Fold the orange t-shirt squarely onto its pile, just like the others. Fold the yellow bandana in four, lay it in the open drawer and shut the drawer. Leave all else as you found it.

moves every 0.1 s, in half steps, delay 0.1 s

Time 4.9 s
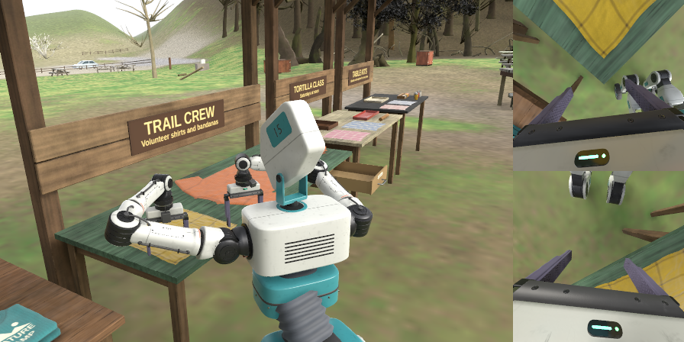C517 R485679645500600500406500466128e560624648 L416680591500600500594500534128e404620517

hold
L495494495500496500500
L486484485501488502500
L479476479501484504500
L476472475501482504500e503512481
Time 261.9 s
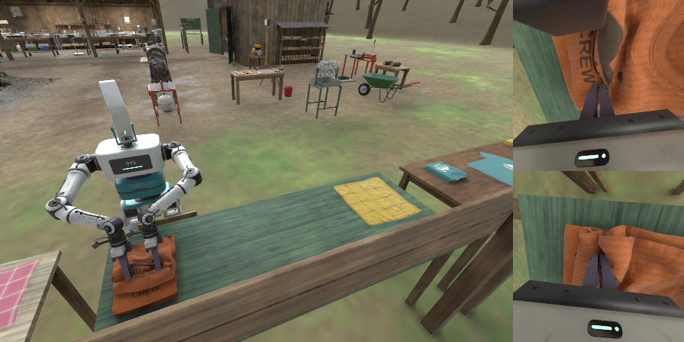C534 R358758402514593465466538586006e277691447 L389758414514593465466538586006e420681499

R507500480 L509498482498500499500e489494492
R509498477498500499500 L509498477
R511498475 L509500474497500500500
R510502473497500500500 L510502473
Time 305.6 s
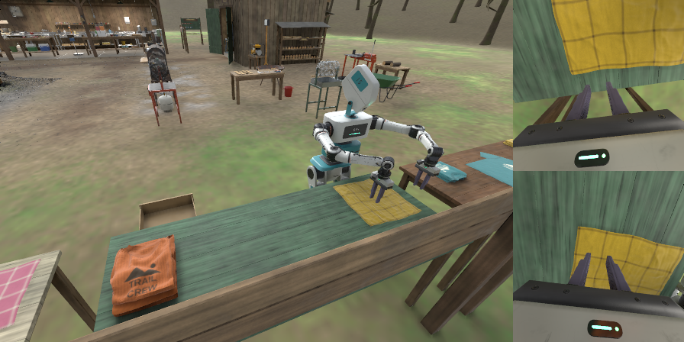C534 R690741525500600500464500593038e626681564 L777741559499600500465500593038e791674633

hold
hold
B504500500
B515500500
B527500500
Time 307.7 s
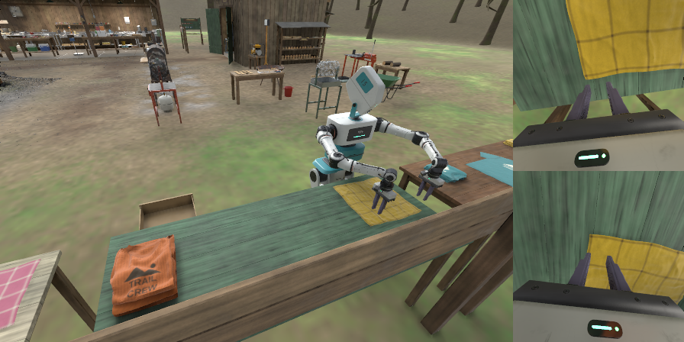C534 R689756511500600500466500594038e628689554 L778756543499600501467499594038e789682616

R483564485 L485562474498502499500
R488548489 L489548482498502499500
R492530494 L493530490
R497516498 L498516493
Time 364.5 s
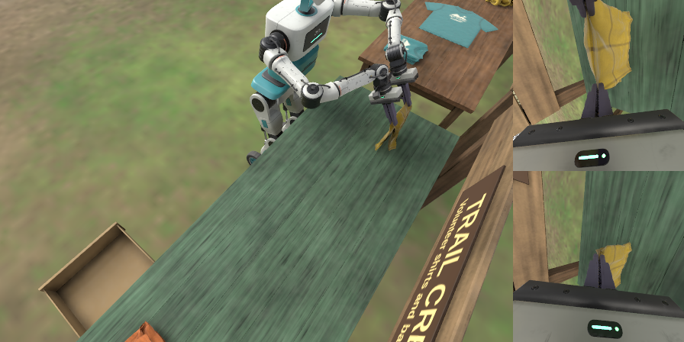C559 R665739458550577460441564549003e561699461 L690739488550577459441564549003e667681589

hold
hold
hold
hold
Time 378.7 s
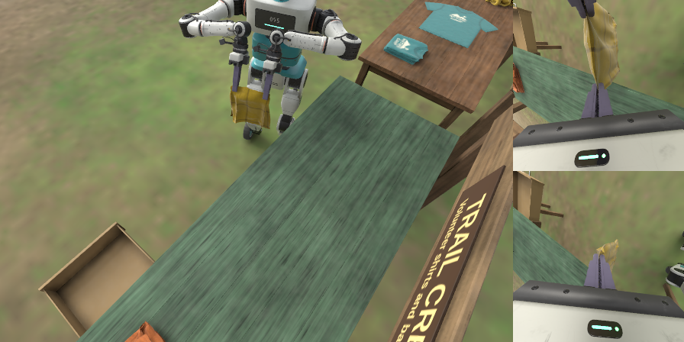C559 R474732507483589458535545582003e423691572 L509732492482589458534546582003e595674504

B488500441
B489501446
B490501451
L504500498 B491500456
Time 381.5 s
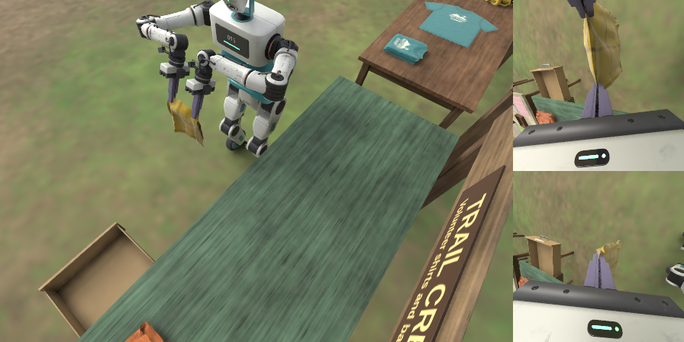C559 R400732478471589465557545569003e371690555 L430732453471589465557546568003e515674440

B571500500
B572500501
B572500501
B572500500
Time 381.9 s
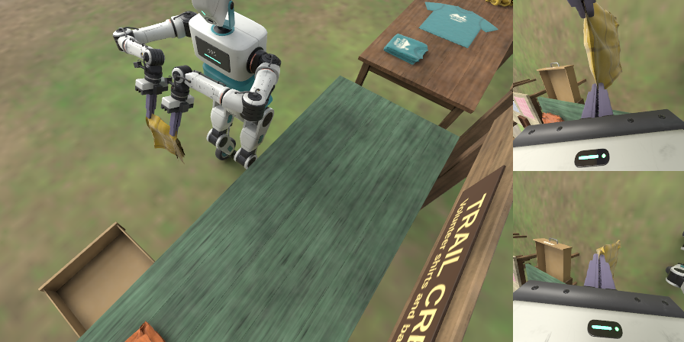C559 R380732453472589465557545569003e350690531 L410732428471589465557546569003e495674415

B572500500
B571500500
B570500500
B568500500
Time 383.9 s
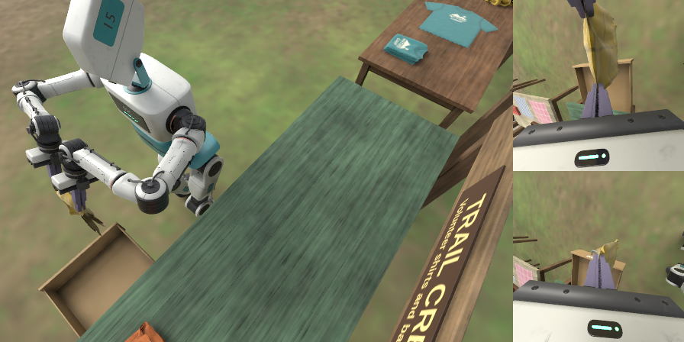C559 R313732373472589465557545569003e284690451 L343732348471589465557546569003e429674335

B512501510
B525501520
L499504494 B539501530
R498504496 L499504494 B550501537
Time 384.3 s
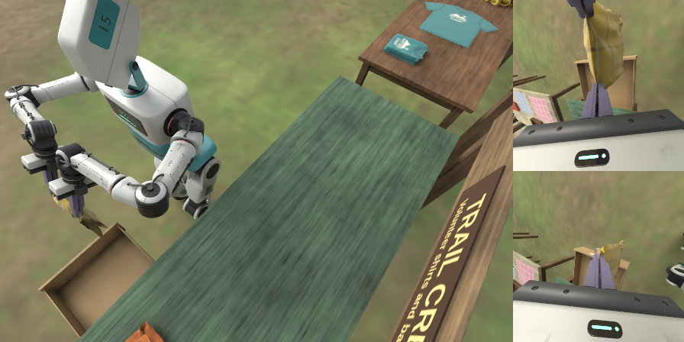C559 R312732360473589463553545572003e278690436 L343731337473589463553546571003e429674329

L501502497 B557502542
R501500497 B559502544
B556502543
B550502538
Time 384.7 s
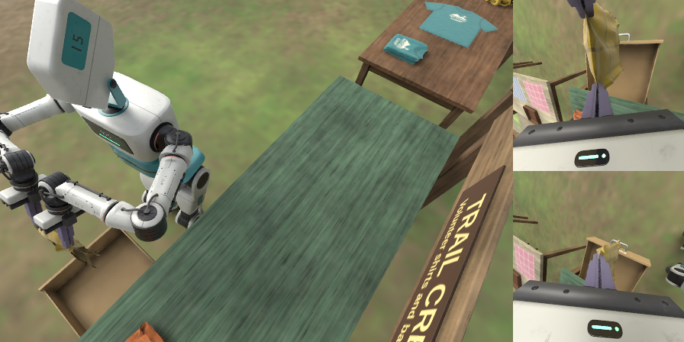C559 R311732327479589461543545578003e268690398 L345732309478589460543546578003e431675312

B542502531
B530501523
R499498503 B515500513
R498498505 L500496504
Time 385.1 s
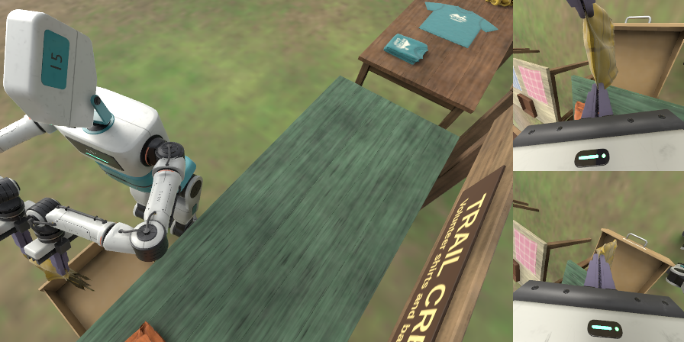C559 R312732309482590460537544581003e264690376 L347732293481589459537545581003e434675303

hold
hold
hold
hold
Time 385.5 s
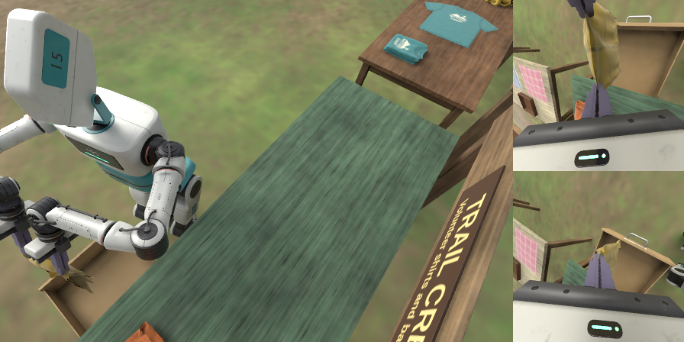C559 R312732310482589459538545581003e264690377 L347732294481589459537546581003e433674304

hold
hold
hold
L500500500
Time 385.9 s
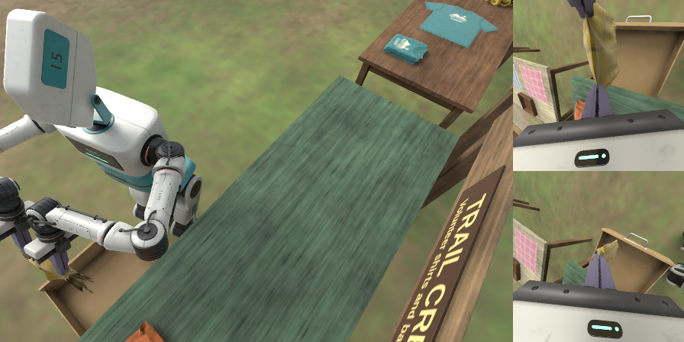C559 R312732310482589459537545581003e264690377 L347732294481589459537546581003e433674303

hold
hold
hold
hold
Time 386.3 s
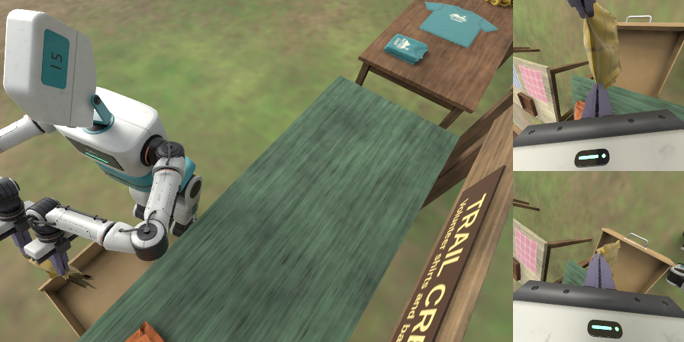C559 R312732310482589459537545581003e264690377 L347732294481589459537546581003e433674303

hold
hold
hold
hold
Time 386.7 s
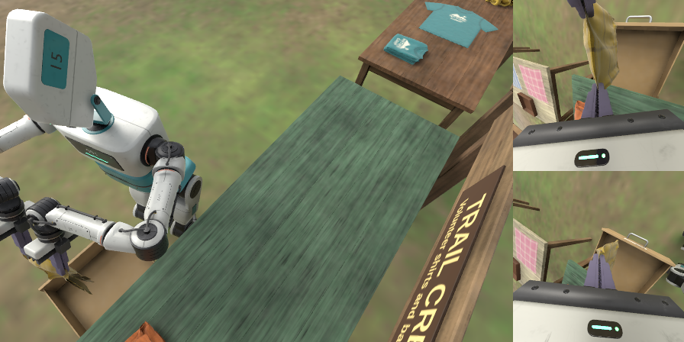C559 R312732310482589459537545581003e264690377 L347732294481589459537546581003e433674303

hold
hold
hold
hold
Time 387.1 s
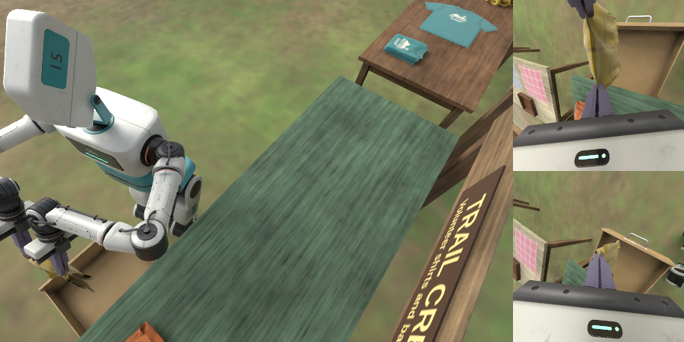C559 R312732310482589459537545581003e264690377 L347732294481589459537546581003e433674303

hold
hold
hold
hold
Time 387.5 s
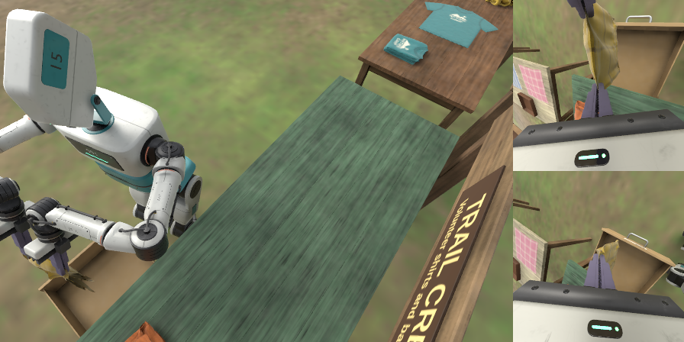C559 R312732310482589459537545581003e264690377 L347732294481589459537546581003e433674303

hold
hold
hold
R501502497500502500500 L500502496
R503506497 L502506490500502500500
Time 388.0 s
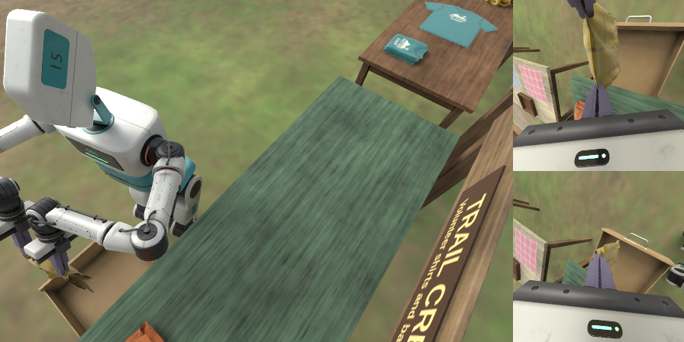C559 R312732310481589459538545581003e264691377 L347732294481589458537546581003e433675303

R506512493500506500500 L503512483500506500500
R508514488500508500500 L503516477500508500500
R509518485503510501500 L503518472500510500500
R508524483503512501500 L502522471502510499500
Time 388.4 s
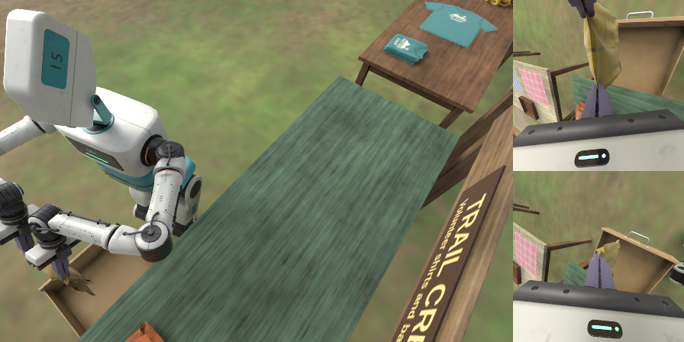C559 R314735307479590461542544579003e267692374 L348735289479589460542545579003e437677303

R508526483500512500500 L499524470502510499500
R506524484500510500500 L500526471499512498500
R507524486500510500500 L501526473499510498500
R505526487500510500500 L499526474500510500500
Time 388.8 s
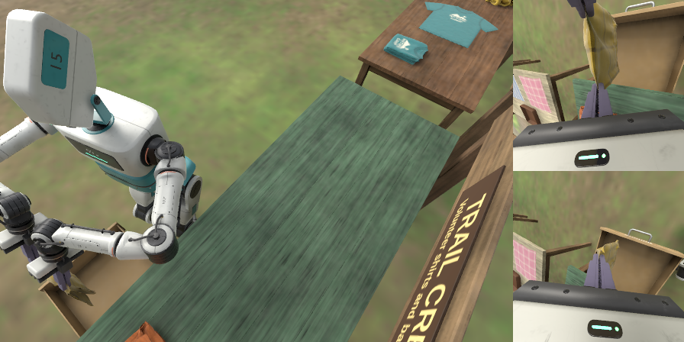C559 R315741304476590463549544575003e271694370 L348741283476590463549544575003e439681302

R502528486500508500500 L498528477500510500500
R502528486500508500500 L497528479500508500500
R501530488500508500500 L495528480500506500500
R501530488500506500500 L495530480500506500500
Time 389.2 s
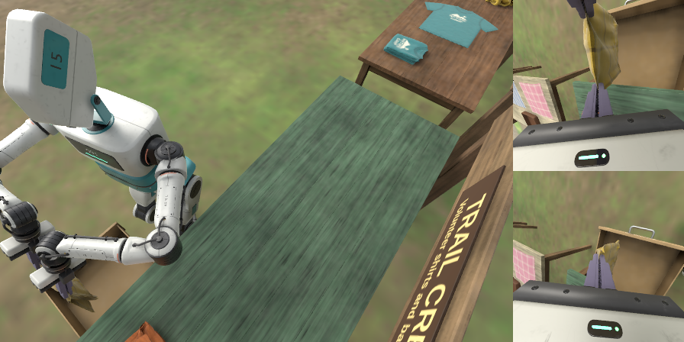C559 R316747301473590465553544572003e274697368 L347747278474590465553544572003e440685302

R499530487500504500500 L494530481500504500500
R499530487500504500500 L494532483502504499500
R497532488 L494532483
R494534487499502498500 L493534484500502500500
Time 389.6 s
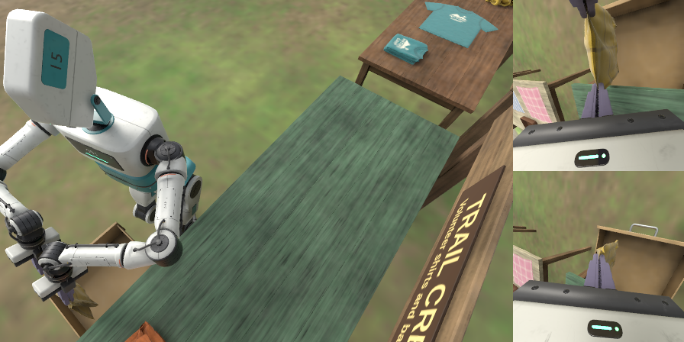C559 R316754298473590466555544571003e276701367 L346754274473590467556543571003e439689302

R492534488501502497500 L491534484e488508499
R491536489502502499500 L491534484499502498500
R491536489500502500500 L491534484
R489536490 L490536487500502500500
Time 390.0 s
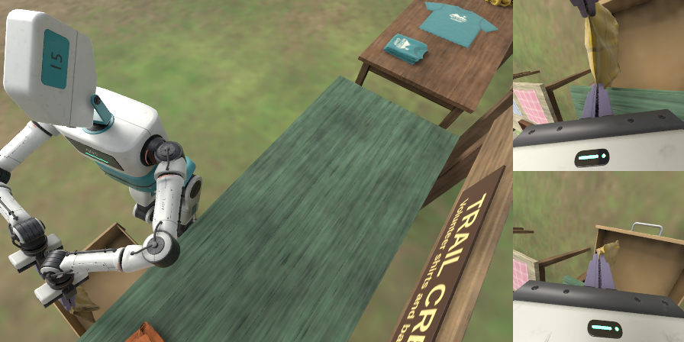C559 R314762295473590467557543570003e276705367 L344762270474591467557542571003e436692301

R489532490500502500500 L491534489500502500500
R490528492 L492530493
R494520496500502500500 L493520494500502500500
R495512498 L495512498
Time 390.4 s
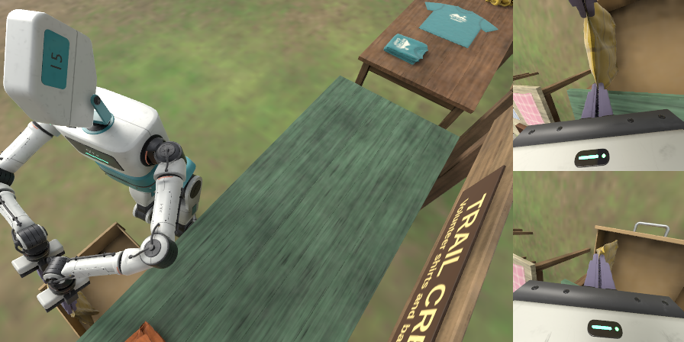C559 R312768293473591468558542570003e277708368 L342769269473591468558542570003e433695301

hold
hold
hold
hold
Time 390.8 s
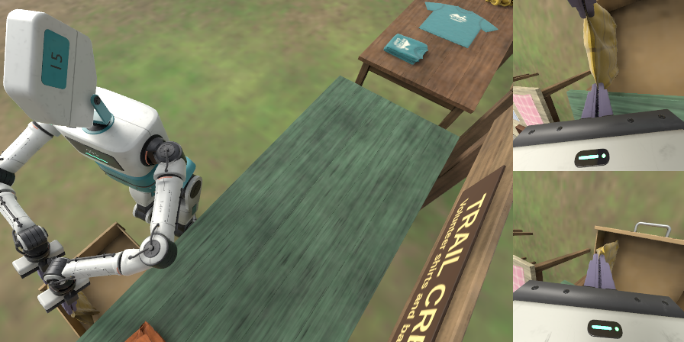C559 R312769293473591468558543570003e277708368 L341769269473591468558542570003e433696301

R500500500
hold
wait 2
R499504498 L498504496
R497508497 L498508495
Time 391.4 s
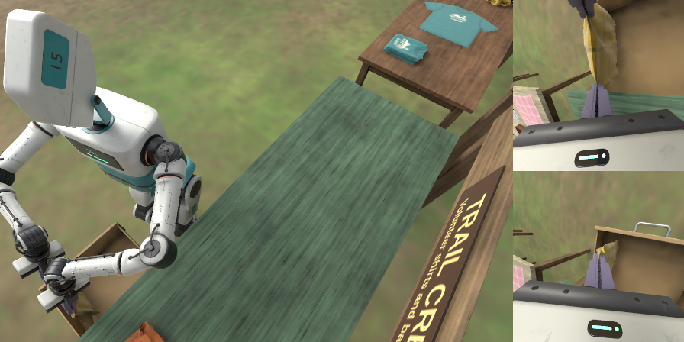C559 R312769293473590467558543570003e277708368 L341769268473591468558542570003e433696301

R495514494 L497514493
R495518494 L497518493
R497518499 L498518496
R502514505501502497500 L503516503497500499500
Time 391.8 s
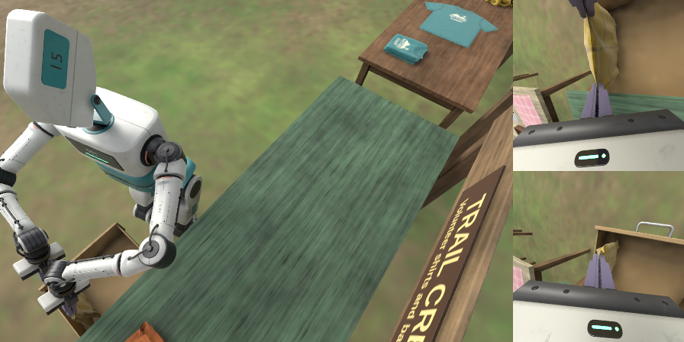C559 R311773292473591468558542570003e277710368 L340772267473591468558542570003e432698301

R511512515e495502504 L512512512
R517510523500500500500e495502504 L518510520
R521508526e499504503 L522508525
R521510526 L523510527
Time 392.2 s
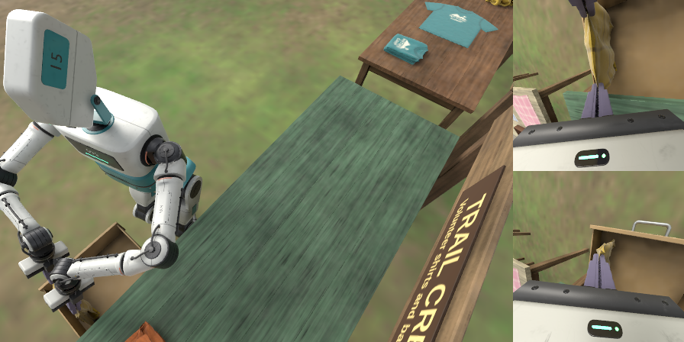C559 R314775295473591467558542570003e277710368 L343775270473590467558543569003e435699302

R520512524 L522512523
R517512523 L519512522
R516512521 L518512520
R516512521 L517512519
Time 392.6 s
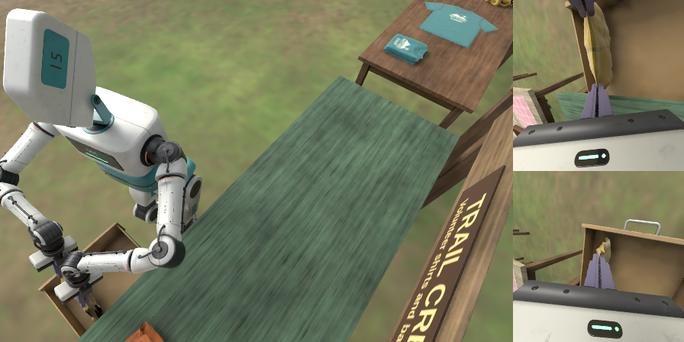C559 R318778301473591468558542570003e277713369 L348777276473590467558543569003e440700302

R516512521 L517514519
R515514519498500501500 L517514519
R515514519 L517514519
R516514521 L516516521500500500500
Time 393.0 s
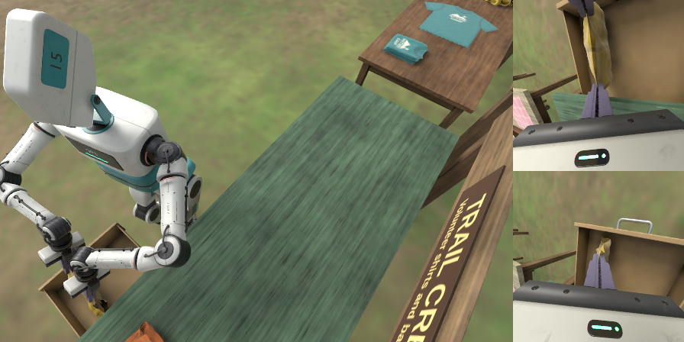C559 R322781305473590467558543569003e278715369 L351780280473590467558543569003e443701303

R515516519 L517516519498500501500
R515516519501500502500 L516514517
R515516518 L515516518
R515516518 L515518518e514504502
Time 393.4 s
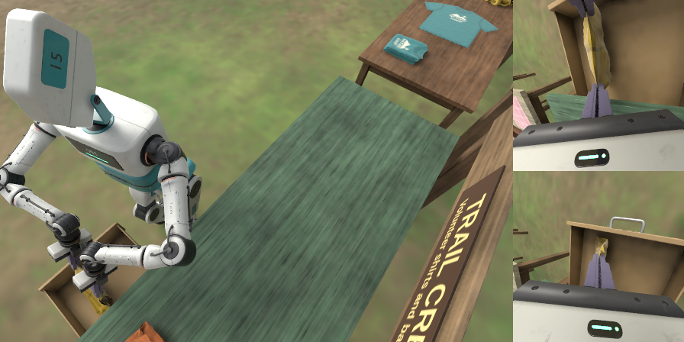C559 R325784309472590467558543569003e279718369 L355784284472590466557544569003e446703304

R515518519498502501500 L515518518498500501500e514502502
R515518518 L515516518
R512518517 L515518518
R513520518 L515520518
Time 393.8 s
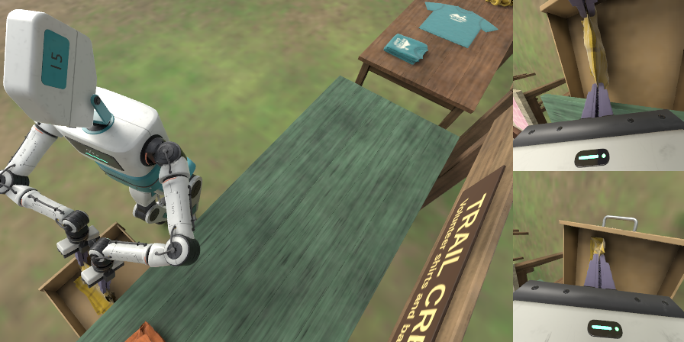C559 R328788313472590466558544568003e281721369 L358788288472589465557545569003e449705304

R515520518 L514520516
R514520516 L514520516
R514520516e506506499 L514522516498500501500
R512520517498500501500 L514522516
